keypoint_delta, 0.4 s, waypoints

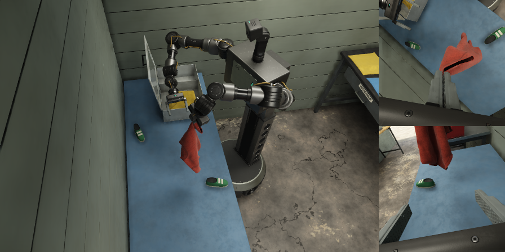R -66 1440 1203, 25 45 -86, -96 0 -28, 109. L 28 1137 894, -20 93 31, 51 37 -78, 2. Base. Camera 1772, 0 80 60, 100 0 0

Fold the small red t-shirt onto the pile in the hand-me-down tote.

R501497498495501499504501502 L501500500497499504501502497 B500500500
